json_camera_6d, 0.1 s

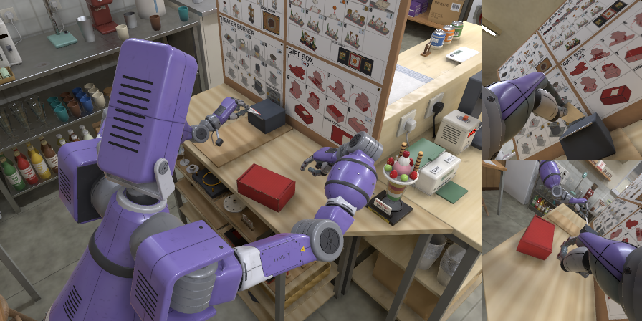R 249 54 1177, 0 71 71, -63 -55 55, 0, tips 32 78 94, 29 110 121, 5 40 64, -10 38 58. L 20 -197 1452, 70 -8 71, -28 88 37, 0, tips 15 -42 123, 17 -53 125, 6 -45 63, -10 -43 56. Base. Camera 1800, -6 -75 -66
{"right": {"position": [0.249, 0.054, 1.177], "rotation": [-0.780, 0.445, -0.440, -0.626, -0.552, 0.551], "gripper": 0.000, "thumb": [0.032, 0.078, 0.094], "index": [0.029, 0.110, 0.121], "middle": [0.005, 0.040, 0.064], "ring": [-0.010, 0.038, 0.058]}, "left": {"position": [0.020, -0.197, 1.452], "rotation": [0.658, 0.461, -0.595, -0.284, 0.884, 0.371], "gripper": 0.000, "thumb": [0.015, -0.042, 0.123], "index": [0.017, -0.053, 0.125], "middle": [0.006, -0.045, 0.063], "ring": [-0.010, -0.043, 0.056]}, "base": [0.000, 0.000, 0.000]}

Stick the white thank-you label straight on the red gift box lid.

{"right": {"position": [0.245, 0.054, 1.181], "rotation": [-0.780, 0.445, -0.439, -0.625, -0.552, 0.552], "gripper": 0.000, "thumb": [0.032, 0.078, 0.094], "index": [0.029, 0.110, 0.121], "middle": [0.005, 0.040, 0.064], "ring": [-0.010, 0.037, 0.059]}, "left": {"position": [0.023, -0.166, 1.410], "rotation": [0.690, 0.433, -0.580, -0.262, 0.896, 0.358], "gripper": 0.000, "thumb": [0.016, -0.051, 0.120], "index": [0.018, -0.043, 0.121], "middle": [0.006, -0.045, 0.063], "ring": [-0.010, -0.043, 0.056]}, "base": [0.000, 0.000, 0.000]}
